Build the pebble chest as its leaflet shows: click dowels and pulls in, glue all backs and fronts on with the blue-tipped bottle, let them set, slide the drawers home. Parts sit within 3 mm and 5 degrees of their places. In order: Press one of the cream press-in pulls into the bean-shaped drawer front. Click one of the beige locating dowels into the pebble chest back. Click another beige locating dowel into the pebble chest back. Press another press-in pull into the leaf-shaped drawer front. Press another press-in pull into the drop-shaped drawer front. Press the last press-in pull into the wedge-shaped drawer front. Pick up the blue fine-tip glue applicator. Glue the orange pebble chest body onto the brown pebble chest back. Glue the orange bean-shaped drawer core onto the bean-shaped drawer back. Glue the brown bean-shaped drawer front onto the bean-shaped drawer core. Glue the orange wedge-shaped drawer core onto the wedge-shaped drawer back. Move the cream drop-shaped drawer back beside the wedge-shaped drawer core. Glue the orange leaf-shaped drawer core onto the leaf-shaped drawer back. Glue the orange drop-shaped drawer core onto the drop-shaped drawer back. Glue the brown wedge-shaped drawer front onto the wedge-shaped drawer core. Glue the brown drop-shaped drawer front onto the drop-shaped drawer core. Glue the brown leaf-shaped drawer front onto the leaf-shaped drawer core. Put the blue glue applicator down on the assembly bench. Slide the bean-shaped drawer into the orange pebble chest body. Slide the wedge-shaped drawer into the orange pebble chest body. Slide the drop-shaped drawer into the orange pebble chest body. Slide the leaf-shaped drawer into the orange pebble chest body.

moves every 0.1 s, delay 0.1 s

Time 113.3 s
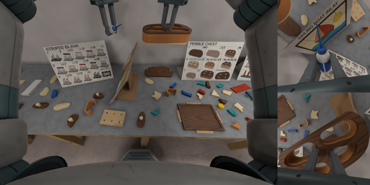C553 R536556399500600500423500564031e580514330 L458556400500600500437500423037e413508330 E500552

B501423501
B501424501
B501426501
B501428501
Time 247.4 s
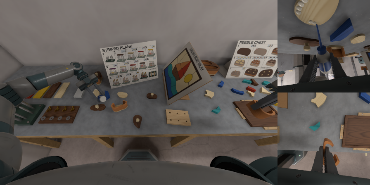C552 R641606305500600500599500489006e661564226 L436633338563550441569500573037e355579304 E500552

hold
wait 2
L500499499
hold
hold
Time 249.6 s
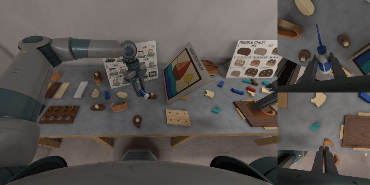C552 R640606304500600500599500489006e661564225 L504619338521596479569501572037e401550338 E500552

L563492499515500515500
L552493499513499512500
L539494499510500509500
L527496499507500506500
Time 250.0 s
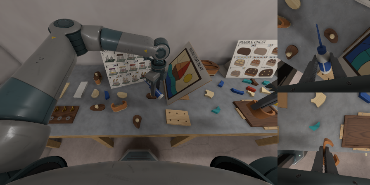C552 R640606305500600500599500489006e660564226 L525617338503600496569501573037e438537342 E500552

L515497499504500503500
L507498499
L502498499501500500500
hold
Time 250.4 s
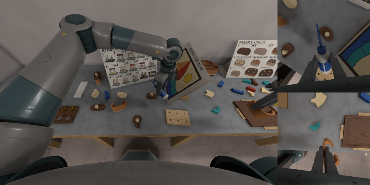C552 R640606305500600500599500489006e660564226 L529616338500600499569500573037e444536341 E500552

hold
hold
B500506500
B499516500
B499528500
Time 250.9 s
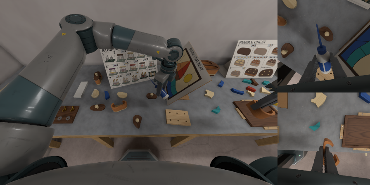C552 R640606305500600500599500489006e660564226 L529616338500600500569500573037e444536341 E500552

B498539501
B497549502
B497557502
B497563501
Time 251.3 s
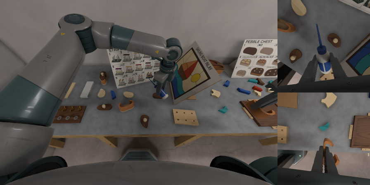C552 R639606305500600500599500489006e659563226 L528616338500600500569500573037e443535341 E500552

B497567501
B496569502
B497569502
B497567501
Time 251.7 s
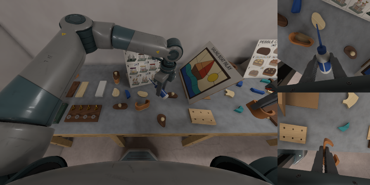C552 R640606305500600500599500489006e657564226 L529616338500600500569500573037e441536341 E500552

B497563501
B497556502
B497548501
B498538501
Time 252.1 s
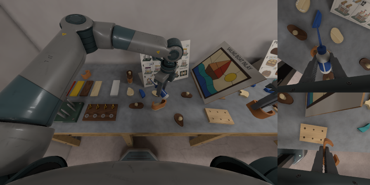C552 R641606305500600500599500489006e659564225 L530616338501600500569500573037e444536341 E500552

B499527501
B499515501
B500507503
R501500499500500501500 B502509513
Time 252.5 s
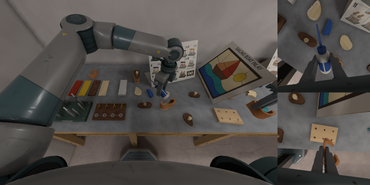C552 R641606305501600500599500489006e661564226 L530616338501600500569500573037e446536341 E500552

B504518528
B506529543
B507538556
R493495500 B508546566
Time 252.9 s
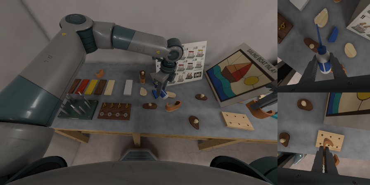C552 R639607305499600500599501489006e656563231 L528616338499600500569500573037e436536341 E500552

B508549573
B509550574
B508548572
B508544566
